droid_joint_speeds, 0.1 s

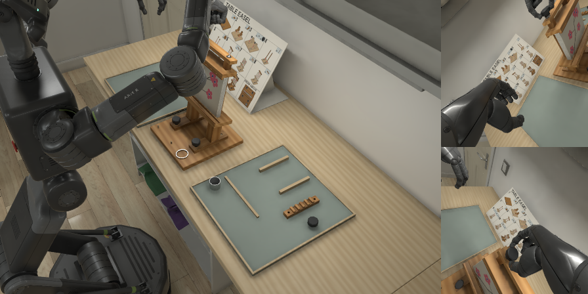R joints 112 10 -82 61 96 -79 24, 554 37 1236, -14 4 -99, 84 53 -10, 13, tips 7 27 124, 23 66 125, 7 45 70, -10 42 61, -22 41 57. L joints 117 66 -92 91 103 -75 -4, 497 344 1190, 0 0 -100, -87 50 0, 37, tips 15 -21 124, 21 -73 125, 4 -73 125, -12 -73 122, -27 -75 109. Torso joints 327. Base. Camera -40 -1010 1887, 37 61 -70, 85 -53 0

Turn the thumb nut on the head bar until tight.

[0.00, 0.00, 0.00, 0.00, 0.00, 0.00, 0.00, 1.00, 0.014, 0.002, 0.000, 0.000, 0.000, 0.000, 0.000, 0.000, 0.000, 0.000, 0.000, 0.000, 0.000, 0.000, 0.000, 0.00, 0.00, 0.00, 0.00, 0.00, 0.00, 0.00, 0.61, 0.000, 0.000, 0.000, 0.000, 0.000, 0.000, 0.000, 0.000, 0.000, 0.000, 0.000, 0.000, 0.000, 0.000, 0.000, 0.000, 0.000, 0.000, 0.00]
